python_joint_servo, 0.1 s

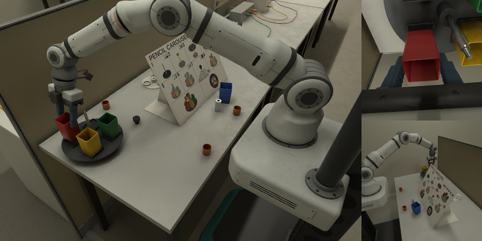R joints -25 59 61 18 56 101, 692 359 125, -2 28 -96, -100 -7 0, 51. Torso joints 491. Base. Camera -9 670 703, 44 -61 -66, -81 -58 -1
arm.servo_j([-0.437, 1.023, 1.058, 0.321, 0.979, 1.770])
arm.gripper.move(0.051)
torso.move(0.491)
base.move(0.000, 0.000, 0.000)

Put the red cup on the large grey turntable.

arm.servo_j([-0.438, 1.038, 1.062, 0.325, 0.962, 1.763])
arm.gripper.move(0.045)
